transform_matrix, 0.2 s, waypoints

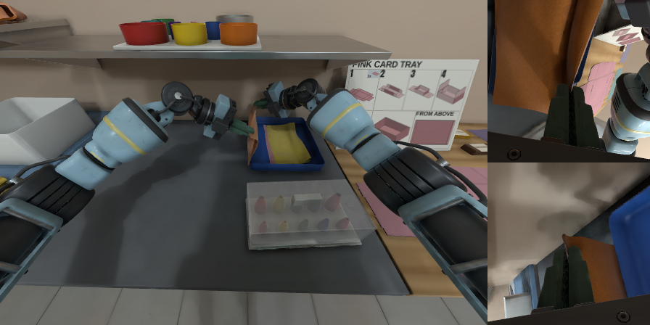R 817 -34 119, 60 68 -42, 1 -53 -85, 3. L 629 -2 121, 14 -85 -51, 2 -51 86, 3. Base. Head 2 44. Camera 216 2 393, 72 2 -70, 3 -100 0
right matrix: 0.801 0.009 0.598 0.817 -0.505 -0.526 0.684 -0.034 0.320 -0.851 -0.417 0.119; gripper: 0.003
left matrix: 0.990 0.016 0.143 0.629 0.131 -0.512 -0.849 -0.002 0.060 0.859 -0.509 0.121; gripper: 0.003
base: 0.000 0.000 0.000
head: 0.029 0.770

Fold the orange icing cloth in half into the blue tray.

right matrix: 0.801 0.008 0.599 0.818 -0.503 -0.533 0.680 -0.053 0.325 -0.846 -0.423 0.109; gripper: 0.005
left matrix: 0.990 0.017 0.142 0.630 0.128 -0.550 -0.825 -0.021 0.064 0.835 -0.547 0.112; gripper: 0.005
base: 0.001 0.000 0.001
